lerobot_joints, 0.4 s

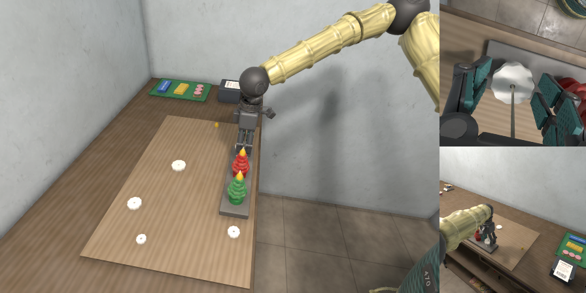R joints 136 44 39 111 -64 -66 31, 694 -263 83, 1 0 -100, -28 96 0, 67. Torso joints 543. Camera 519 374 607, 30 -71 -64, -90 -43 5
{"j1.pos": 135.6, "j2.pos": 44.1, "j3.pos": 39.2, "j4.pos": 110.7, "j5.pos": -64.3, "j6.pos": -66.4, "j7.pos": 30.9, "grip.pos": 59, "t1.pos": 543.1}

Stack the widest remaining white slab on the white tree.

{"j1.pos": 135.3, "j2.pos": 43.1, "j3.pos": 40.7, "j4.pos": 108.2, "j5.pos": -62.8, "j6.pos": -68.1, "j7.pos": 29.7, "grip.pos": 59, "t1.pos": 543.5}
